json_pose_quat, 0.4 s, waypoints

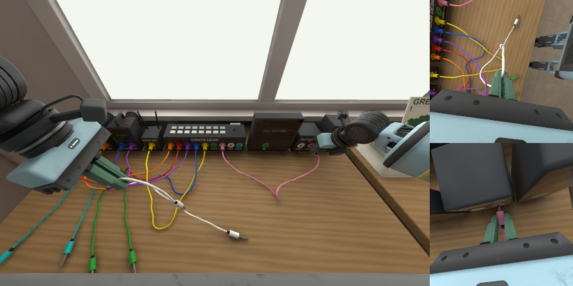R 584 -415 58, 41 1 -91, 0 -100 -1, 13. L 334 188 246, 1 -34 -94, -100 0 -1, 4. Base. Head 0 46. Camera 189 0 503, 70 0 -71, 0 -100 0
{"right": {"position": [0.584, -0.415, 0.058], "rotation": [0.004, -0.977, 0.002, -0.211], "gripper": 0.013}, "left": {"position": [0.334, 0.188, 0.246], "rotation": [0.121, 0.694, -0.698, 0.126], "gripper": 0.004}, "base": [0.000, 0.000, 0.000], "head": [0.000, 0.797]}

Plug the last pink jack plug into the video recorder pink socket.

{"right": {"position": [0.609, -0.415, 0.057], "rotation": [0.003, -0.978, 0.002, -0.211], "gripper": 0.000}, "left": {"position": [0.335, 0.188, 0.246], "rotation": [0.122, 0.694, -0.698, 0.125], "gripper": 0.000}}
